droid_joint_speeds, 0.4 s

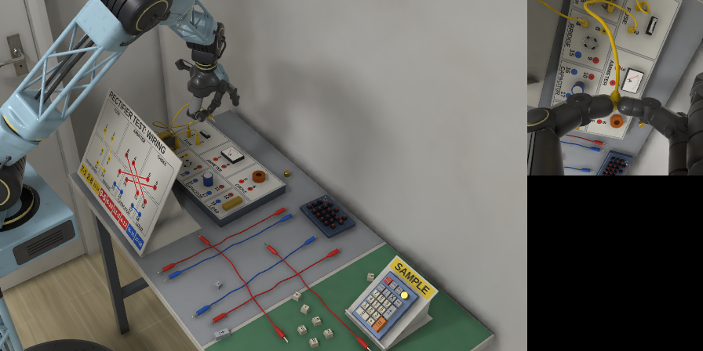R joints 30 40 48 110 -35 40 20, 697 98 228, 8 14 -99, 96 24 11, 3, tips 0 -14 158, 30 102 174, 0 12 161, -30 92 177. Torso joints 580. Base. Camera -204 -1207 1358, 49 58 -65, 76 -64 1

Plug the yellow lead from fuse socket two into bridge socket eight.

[0.24, 0.19, 0.29, -0.03, 0.32, 0.02, -0.26, 1.00, 0.000, 0.006, -0.006, 0.000, 0.003, 0.000, 0.000, -0.011, -0.011, 0.000, 0.000, 0.000, 0.001, 0.000, 0.000, 0.000]
